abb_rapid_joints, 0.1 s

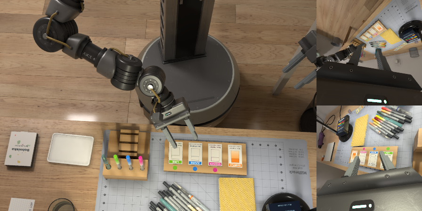R joints 25 41 -58 108 -10 -45 -95, 548 -178 116, 71 32 -63, 11 -93 -35, 58. L joints 100 41 -108 118 -42 1 92, 501 116 319, 15 -55 -82, 96 26 0, 44. Torso joints 824. Camera 887 -320 1221, -39 7 -92, 20 98 -1
T_ROB_R: MoveAbsJ [25.3,40.9,-57.7,108.4,-10.2,-45.1,-94.8], vmax, fine, tool0;
T_ROB_R: g_MoveTo 58.1;
T_ROB_L: MoveAbsJ [100.5,40.8,-107.9,118.2,-41.7,0.5,92.4], vmax, fine, tool0;
T_ROB_L: g_MoveTo 43.9;
Set_torso [824.3];

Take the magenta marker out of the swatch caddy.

T_ROB_R: MoveAbsJ [18.2,41.9,-60.3,108.4,16.7,-38.9,-119.0], vmax, fine, tool0;
T_ROB_L: MoveAbsJ [99.3,33.1,-107.7,113.2,-40.7,-0.7,94.9], vmax, fine, tool0;
Set_torso [825.3];
